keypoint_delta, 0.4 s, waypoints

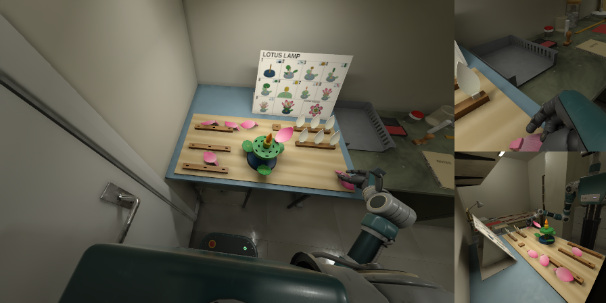R 484 577 253, -26 77 58, 91 0 41, 17, tips 15 25 124, 15 70 126, 6 43 74, -10 40 66, -22 39 60. Base. Head 7 58. Camera 619, 0 85 53, 100 0 0

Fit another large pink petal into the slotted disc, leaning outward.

R496511509504500502496500498t500500500i500500500m500500500r500500500l500500500 B500500500
